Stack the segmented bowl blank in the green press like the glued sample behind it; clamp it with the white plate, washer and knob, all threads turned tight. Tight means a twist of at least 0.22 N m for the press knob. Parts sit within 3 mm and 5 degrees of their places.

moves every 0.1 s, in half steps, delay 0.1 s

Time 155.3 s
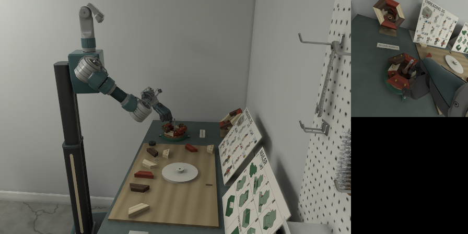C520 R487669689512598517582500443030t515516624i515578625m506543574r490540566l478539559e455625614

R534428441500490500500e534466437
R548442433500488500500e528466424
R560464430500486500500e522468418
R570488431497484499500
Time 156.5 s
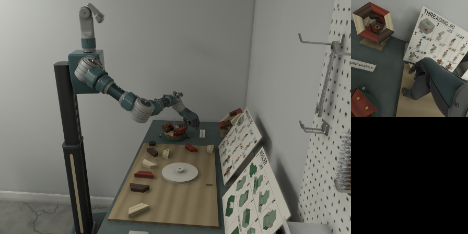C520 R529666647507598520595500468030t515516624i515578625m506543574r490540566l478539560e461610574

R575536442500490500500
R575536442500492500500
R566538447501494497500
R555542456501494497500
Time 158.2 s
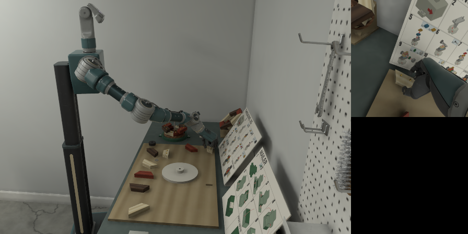C520 R553687627505598520598500478024t515520624i515574625m506543574r490540566l478539560e461612578

R497504502i500495500
Rt500504500i500495500
Rt500501500i500498500
Rt501506499i501493499m500500499r500500499l501500499
R498500501t501512497i502487496m500500497r500500497l501500497
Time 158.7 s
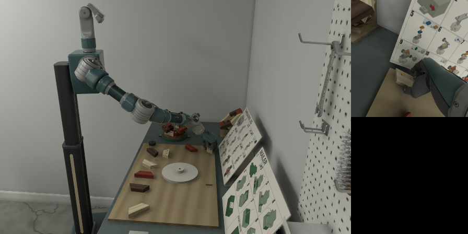C520 R553689627505598520598500478019t515523625i515569626m506543574r490540566l478539560e461613579

Rt501516496i502484495
Rm500500497r500500497l501500497
R497496502t501517496i502485496m500500497r500500497l501501497
R497484502500498500500m500500497e506488494
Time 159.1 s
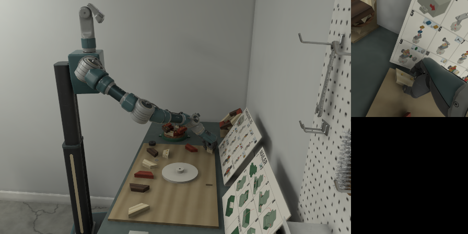C520 R553689627505598520598500478017t515524624i515567625m506543570r490540562l479539556e461613579

R496468505500496500500m500500497r500500497l500500498e508480486
R490452514500492500500m500500497l500500498
R481444526500486500500m500500497r500501497l500500498
R473450540500476500500
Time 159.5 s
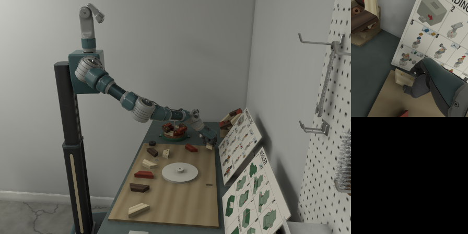C520 R551682629504598520598500482017t515524624i515568625m506543566r490540559l479540553e462610576

R464464553500468500500m500501498r500501498l500501499
R460478560500464500500
R461484562500464500500
R461486559500464500500m500501499r500501499l500501499
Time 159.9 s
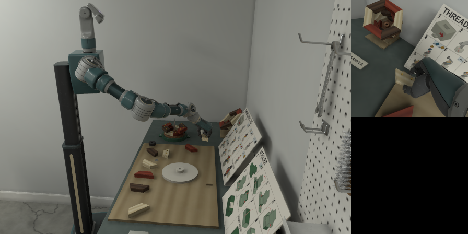C520 R544675641499598521600500506017t515524624i515568625m506544564r490541557l478541552e462607572

R461486559500464500500e510486508
R462486556500464500500e512484511
R463488554500464500500r499501499e511488514
R463488554500464500500
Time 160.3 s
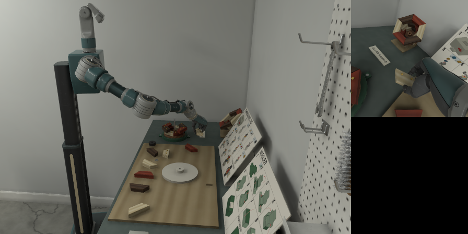C520 R536672653493598520594500533017t515524624i515568625m506545563r490542556l478541551e464605574

R464488553500464500500
R466488552500464500500
R466490552500464500500
R464490553500464500500
